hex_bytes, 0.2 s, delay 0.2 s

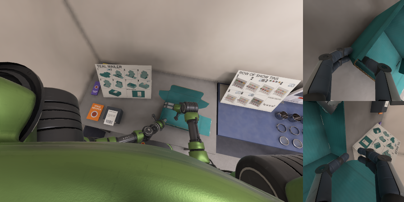R 114 872 319, -69 61 38, -64 -76 6, 21, tips 0 -19 146, 12 18 147, -12 18 147. L 69 957 228, 16 89 44, 89 -32 32, 10, tips 0 14 142, 12 -10 144, -12 -16 145. Base. Camera 1002, 0 92 38, 100 0 0

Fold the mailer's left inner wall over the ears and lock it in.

7FF8077FE800800800D64800800800800800800800800800800800800800800800FFF800800800800800800800800800800800800
